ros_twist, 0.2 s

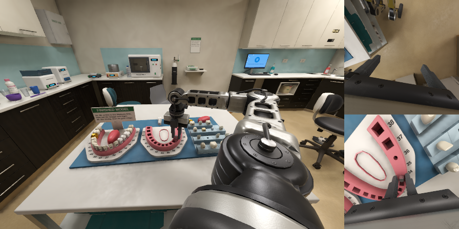R 314 -480 918, 0 0 -100, -97 -22 0, 20. L 377 298 1240, 0 0 -100, 0 100 0, 110. Base. Head -58 28. Camera 88 -77 1285, 47 -75 -47, -85 -53 0

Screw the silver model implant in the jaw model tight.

right_twist: {linear: {x: -0.002, y: 0.001, z: -0.001}, angular: {x: 0.00, y: 0.01, z: 2.26}}
right_gripper: {position: 0.020}
left_twist: {linear: {x: 0.000, y: 0.000, z: 0.000}, angular: {x: 0.00, y: 0.00, z: 0.00}}
left_gripper: {position: 0.110}
cmd_vel: {linear: {x: 0.000, y: 0.000}, angular: {z: 0.00}}
head: {pan: 0.00, tilt: 0.00}
